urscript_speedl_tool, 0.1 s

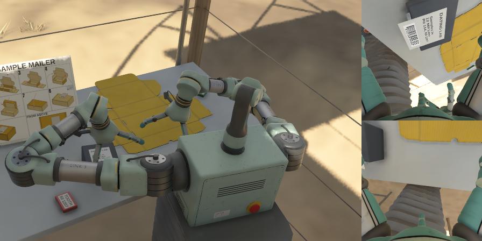R 99 1144 1364, -19 98 -1, 98 19 8, 142, tips 0 -109 127, 95 55 129, -94 55 130. L -105 1138 1250, 22 94 26, -58 -9 81, 142, tips 0 109 128, 94 -54 129, -95 -55 129. Base. Camera 1291, 8 62 78, 99 -12 0

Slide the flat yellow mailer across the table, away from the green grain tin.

speedl(in_tool([0.188, -0.048, 0.074, 0.02, 0.23, 0.58]), a=5) # right
rq_move(0) # right
set_thumb([0.000, 0.000, 0.000]) # right
set_index([0.000, 0.000, 0.000]) # right
set_middle([0.000, 0.000, 0.000]) # right
speedl(in_tool([0.004, 0.000, -0.018, 0.00, 0.00, 0.00]), a=5) # left
rq_move(0) # left
set_thumb([0.000, -0.028, 0.019]) # left
set_index([-0.039, 0.024, 0.030]) # left
set_middle([0.037, 0.022, 0.025]) # left
set_base([0.000, 0.000, 0.00])
